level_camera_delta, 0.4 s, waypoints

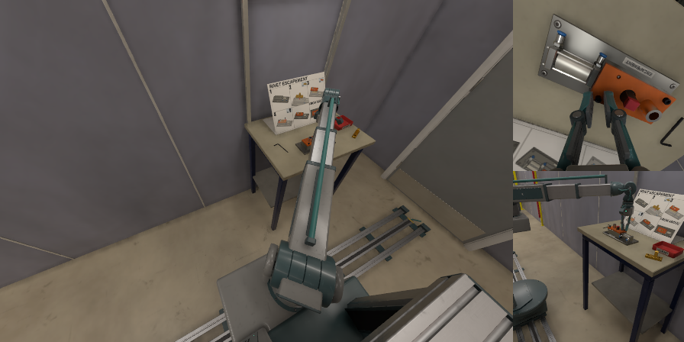R 367 644 826, 0 100 0, -58 0 -82, 15. Base. Camera 1558, 0 77 64, 100 0 0

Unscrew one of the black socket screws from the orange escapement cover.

R500500500501592500492 B500500500
